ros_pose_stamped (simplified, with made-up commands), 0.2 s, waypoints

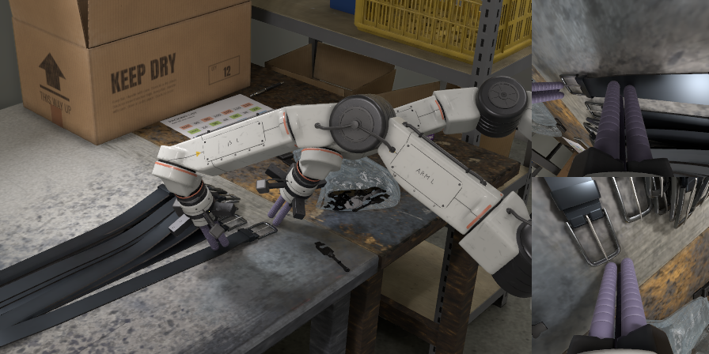R 693 286 16, 48 9 -87, 76 45 47, 10. L 685 456 20, 0 -42 -91, 0 91 -42, 10. Camera -553 1341 1035, 68 -55 -49, -62 -78 2
right_pose: {position: {x: 0.6933, y: 0.2865, z: 0.0162}, orientation: {x: 0.496, y: 0.831, z: 0.167, w: 0.190}}
right_gripper: {position: 0.0096}
left_pose: {position: {x: 0.6845, y: 0.4557, z: 0.0202}, orientation: {x: -0.001, y: 0.977, z: -0.215, w: 0.001}}
left_gripper: {position: 0.0098}

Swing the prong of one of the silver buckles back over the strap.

right_pose: {position: {x: 0.6925, y: 0.2906, z: 0.0168}, orientation: {x: 0.495, y: 0.831, z: 0.169, w: 0.190}}
right_gripper: {position: 0.0094}
left_pose: {position: {x: 0.6842, y: 0.4554, z: 0.0166}, orientation: {x: -0.001, y: 0.976, z: -0.216, w: -0.001}}
left_gripper: {position: 0.0099}
